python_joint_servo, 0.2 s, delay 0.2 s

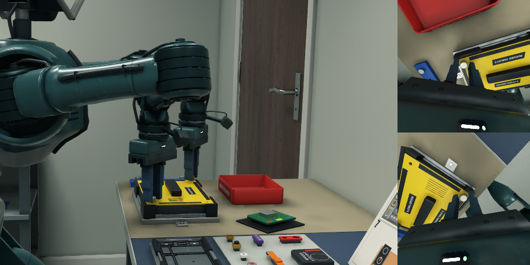R joints 103 34 -105 132 -87 78 -42, 301 -95 59, 0 0 -100, -67 -74 0, 23. L joints 97 34 -100 108 93 -83 44, 420 107 59, 0 1 -100, -50 -87 -1, 23. Torso joints 282. Base. Camera 160 -1318 371, 19 97 -14, 98 -19 3
right.servo_j([1.797, 0.596, -1.830, 2.300, -1.514, 1.354, -0.731])
right.gripper.move(0.023)
left.servo_j([1.696, 0.589, -1.750, 1.890, 1.631, -1.441, 0.764])
left.gripper.move(0.023)
torso.move(0.282)
base.move(0.000, 0.000, 0.000)

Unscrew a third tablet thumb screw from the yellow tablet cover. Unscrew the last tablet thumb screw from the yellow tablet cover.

right.servo_j([1.810, 0.594, -1.843, 2.303, -1.515, 1.342, 0.235])
left.servo_j([1.673, 0.593, -1.723, 1.890, 1.618, -1.461, -0.207])
